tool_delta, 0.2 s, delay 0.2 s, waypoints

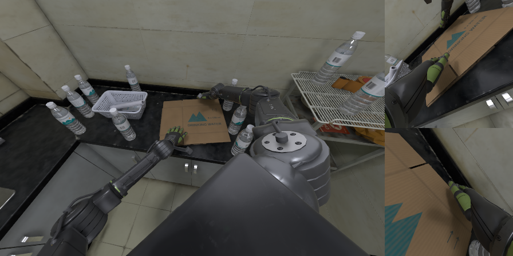R 96 629 694, 0 100 -1, -32 1 95, 29, tips 56 104 75, 27 141 100, 5 153 102, -18 145 97, -40 123 85. L -83 634 374, 2 99 14, -14 15 -98, 28, tips 56 -104 75, 26 -140 101, 4 -153 102, -18 -145 97, -40 -123 86. Base. Head -40 52. Camera 1427, 0 79 61, 100 0 0

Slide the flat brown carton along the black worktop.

R501502532500500500501t500500500i500503496m500500500r500499501l500500501 L499505530500501501500t500500500i500497496m500500500r500500501l500500500 E498496
